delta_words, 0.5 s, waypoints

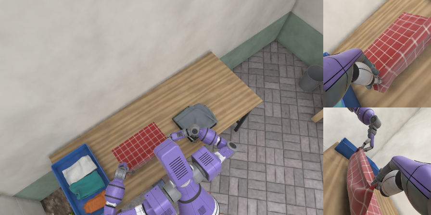R -23 1817 574, -58 82 -3, -77 -56 -31, 0, tips 14 58 117, 23 55 126, 5 60 128, -13 48 122. L -332 1815 348, 15 97 -20, 32 -24 -92, 0, tips 15 -48 124, 22 -54 127, 3 -46 125, -13 -47 122. Base. Camera 1983, -4 90 43, 100 5 0

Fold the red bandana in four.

R right 15 down 4 near 19 tipnear 1 cw 1 tipleft 1t506519488i496477488m499483491r500501500 L right 18 down 3 near 24 tipaway 0t506460477i496530485m502511494r500500500
